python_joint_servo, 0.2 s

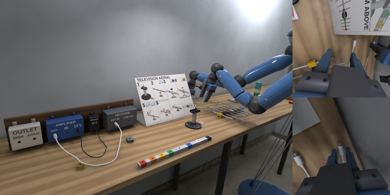R joints -6 47 52 -5 -88 -37, 731 -169 876, 20 -7 -98, 66 -73 19, 26. L joints -25 31 99 0 -112 63, 582 -13 968, 27 -12 -96, 59 -77 26, 55. Torso joints 637. Base. Camera 463 1269 1333, 38 -88 -30, -91 -41 4
right.servo_j([-0.103, 0.818, 0.914, -0.094, -1.540, -0.645])
right.gripper.move(0.026)
left.servo_j([-0.429, 0.536, 1.724, -0.003, -1.960, 1.100])
left.gripper.move(0.055)
torso.move(0.637)
base.move(0.000, 0.000, 0.000)

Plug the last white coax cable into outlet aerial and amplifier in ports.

right.servo_j([-0.101, 0.820, 0.885, -0.093, -1.510, -0.644])
